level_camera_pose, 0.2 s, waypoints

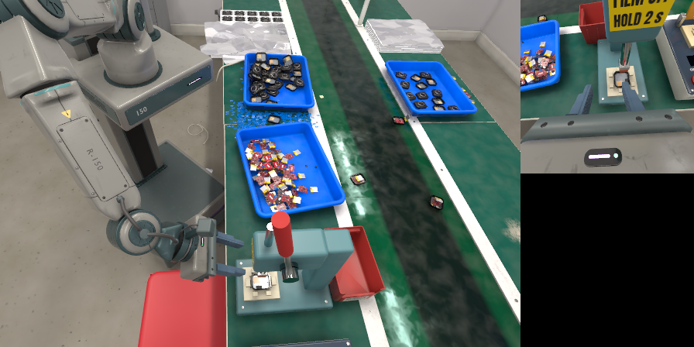R -9 598 236, 75 66 7, 9 1 -100, 50. Camera 696, 5 79 61, 100 -6 0
R498650309575566507509501400050

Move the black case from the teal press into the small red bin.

R499655301575565507509501400053
